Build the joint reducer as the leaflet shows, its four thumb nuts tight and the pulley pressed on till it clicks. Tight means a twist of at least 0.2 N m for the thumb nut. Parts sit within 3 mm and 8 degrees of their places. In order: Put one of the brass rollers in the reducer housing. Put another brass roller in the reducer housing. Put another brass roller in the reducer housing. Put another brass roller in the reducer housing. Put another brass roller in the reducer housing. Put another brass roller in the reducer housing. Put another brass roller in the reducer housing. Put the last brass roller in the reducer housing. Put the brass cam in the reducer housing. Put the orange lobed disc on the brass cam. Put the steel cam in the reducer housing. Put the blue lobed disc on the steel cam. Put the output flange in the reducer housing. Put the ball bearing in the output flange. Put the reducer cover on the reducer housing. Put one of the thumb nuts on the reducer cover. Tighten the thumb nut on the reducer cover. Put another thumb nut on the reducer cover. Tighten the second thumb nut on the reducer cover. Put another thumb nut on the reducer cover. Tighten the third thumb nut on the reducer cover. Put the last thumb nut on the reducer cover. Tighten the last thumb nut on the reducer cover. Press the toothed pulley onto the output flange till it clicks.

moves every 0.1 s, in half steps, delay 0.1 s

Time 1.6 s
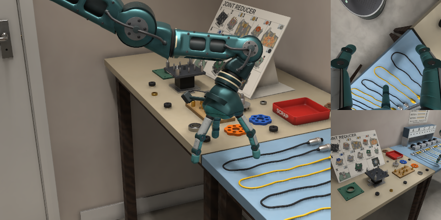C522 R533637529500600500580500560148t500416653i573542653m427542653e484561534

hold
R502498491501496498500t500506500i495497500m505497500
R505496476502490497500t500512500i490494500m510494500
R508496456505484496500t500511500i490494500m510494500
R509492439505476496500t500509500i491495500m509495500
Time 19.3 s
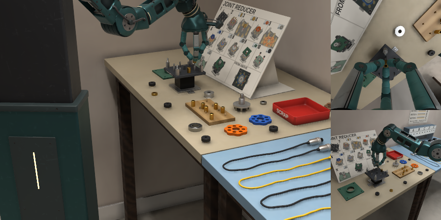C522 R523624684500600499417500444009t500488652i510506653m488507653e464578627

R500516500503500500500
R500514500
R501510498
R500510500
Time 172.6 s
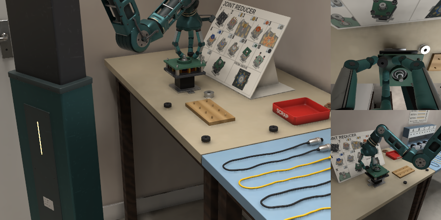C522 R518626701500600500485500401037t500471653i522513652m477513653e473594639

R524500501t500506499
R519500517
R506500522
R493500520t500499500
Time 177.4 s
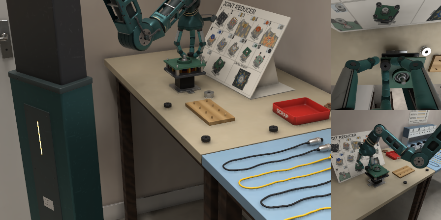C522 R520626703500600500484500401033t500474653i519511651m478513653e475593641

hold
hold
R482500484
R467500470
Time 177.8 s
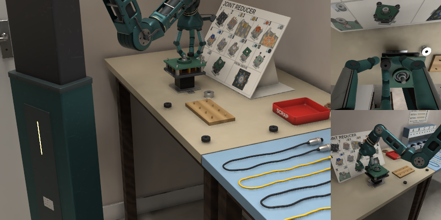C522 R519626703500600500484500401035t500474653i522513652m478513653e475593641

R482500481
R505502496t500503499
R522500504t500504499
R527500501t500504499
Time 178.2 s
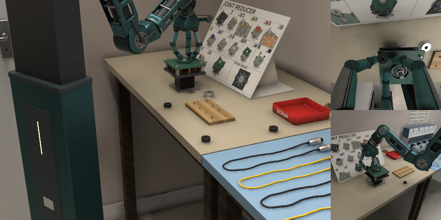C522 R516626700500600500484500401037t500471653i523513652m478513653e472594638

R528500493t500505499
R528500489t500506498
R527500501
R522500514t500507498
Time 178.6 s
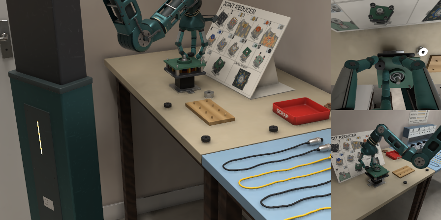C522 R522626700500600500484500401037t500472653i523513652m478513653e475593640

R507500520
R493500520t500499500
R490500523t500497500
R495500526t500497501m502499499
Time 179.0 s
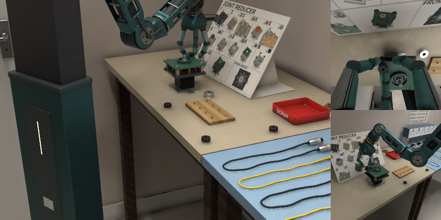C522 R523626703500600500484500401035t500477652i523513652m476514653e477592642

R503500525
R507498523m504498498
R487498518m505497498
R467500510m506496498
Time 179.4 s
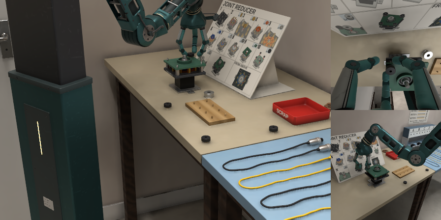C522 R522626708500600500484500401038t500474653i523513652m474515653e478591645

R472500494m503498499
R489500479m500500501
R488502473m499501501
R481500475i496498499
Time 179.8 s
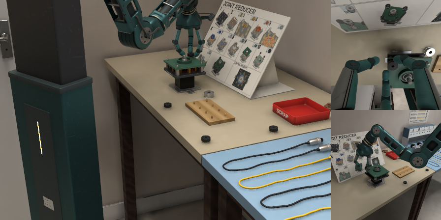C522 R519626707501600500484500401037t500474653i526515653m479512652e475592643

R475500483i495497499
R474502491i494497499
R489502479i493496499
R505502466i493496498
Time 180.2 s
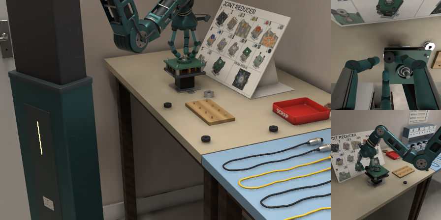C522 R514626703500600500484500401038t500474653i525515653m478513653e471594640

R517500478i497498499
R520498500i501501500
R525500507
R529500502t500502499i502501501
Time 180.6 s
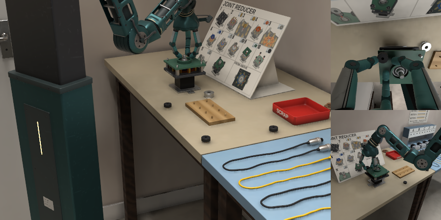C522 R516626700500600500485500401035t500472653i521512652m478513653e472594638

R528500493t500503499
R527500488t500504499i501501500
R526500499t500506498
R522500517
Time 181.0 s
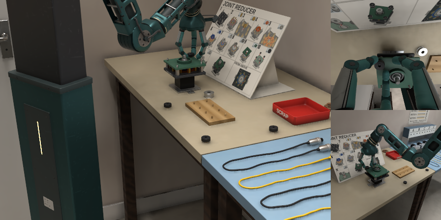C522 R522626700500600500484500401037t500471653i522513653m478513653e475593639

R507500523
R491500521t500499500
R487500523t500498501
R493500525
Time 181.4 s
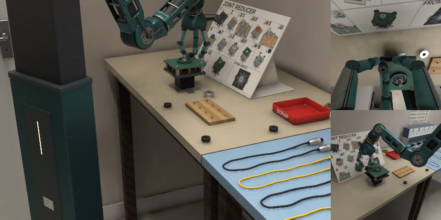C522 R523626703500600500484500401037t500475652i523513652m475514653e477592642

R503498525m503498499
R506498525m504498498
R487500518m505497498
R468500509m506496498
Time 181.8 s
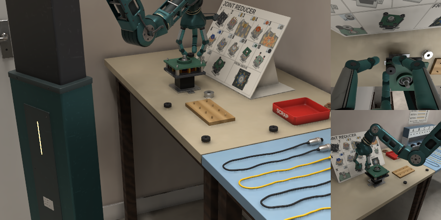C522 R522626708500600500484500401038t500474653i523513652m475515653e478591645

R472500494m502499499
R487500480
R488502473m499501501
R482500474i496497499
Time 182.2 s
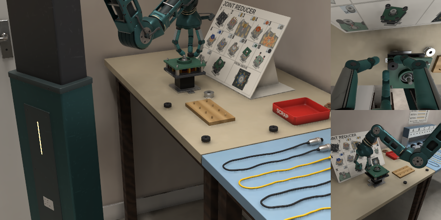C522 R519626707501600500484500401038t500474653i526515653m479512652e475592643

R475500483i495497499
R474500491i494497498
R489502479i493496498
R505502466
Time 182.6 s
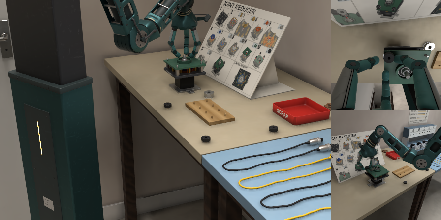C522 R514626703500600500484500401038t500474653i525515653m477513653e471594640

R516500479i497498499
R520500500i501501501
R525500507i502501501
R529500502i502501501
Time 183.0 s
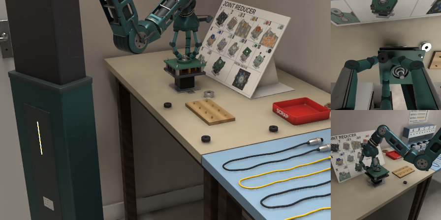C522 R516626700500600500485500401036t500471653i521512652m477513653e472594638

R528500493t500503499
R525500487t500505499i501501500
R517500491t500506498
R510500500
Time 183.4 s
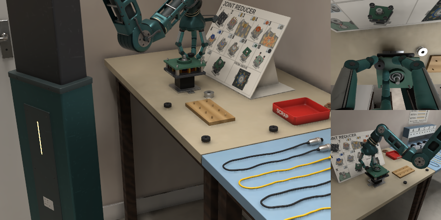C522 R521626700500600500484500401038t500470654i522513653m477513653e475593639

R494500515t500506498
R481500525t500505498
R483500519
hold
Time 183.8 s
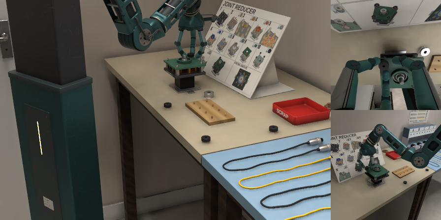C522 R520626703500600500484500401034t500477651i523513653m478513653e475593641

Rt500498501
Rt500497502
R500500500500494500500
R500500500500460500500
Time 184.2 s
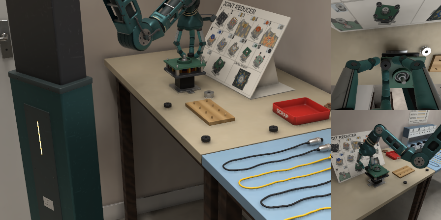C522 R520626703500600500485500401035t500475652i523513653m478513653e475593641

R500502500500424500500t500499500
R502502501500408500500
R502500501500406500500
R503498500500406500500
